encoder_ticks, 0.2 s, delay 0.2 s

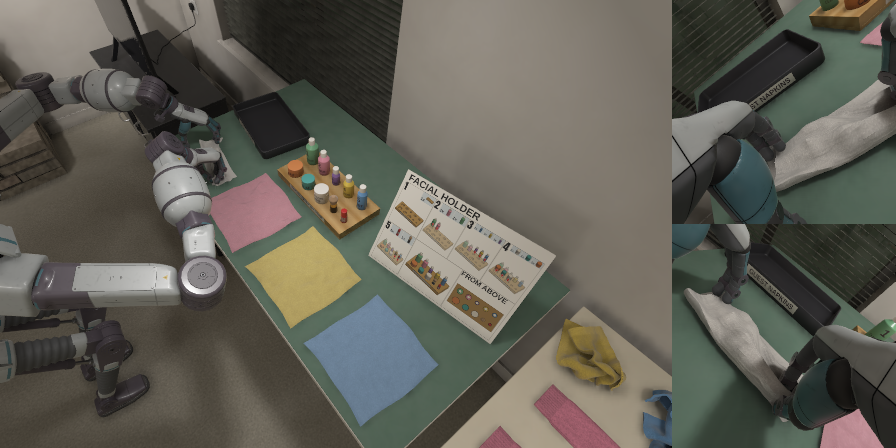R joints 106 32 -73 116 42 -91 69, 722 14 20, 0 -1 -100, 99 11 0, 0, tips 24 55 153, 30 74 153, 5 63 154. L joints 108 55 -71 109 62 -71 41, 775 210 24, -8 0 -100, -97 24 8, 88, tips 21 -5 153, 30 -116 154, 6 -112 154. Torso joints 281. Base. Camera 470 -1043 1054, 36 48 -80, 79 -61 -1
3251,2415,1223,3370,2522,1014,2832,0,24,55,153,30,74,153,5,63,154,3277,2672,1239,3292,2750,1236,2513,88,21,-5,153,30,-116,154,6,-112,154,281,0,0,2048

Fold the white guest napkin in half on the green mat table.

3250,2414,1222,3368,2522,1016,2831,0,25,81,140,29,62,148,7,52,149,3278,2669,1238,3281,2755,1231,2507,88,21,-5,153,30,-112,154,5,-115,155,281,0,0,2048
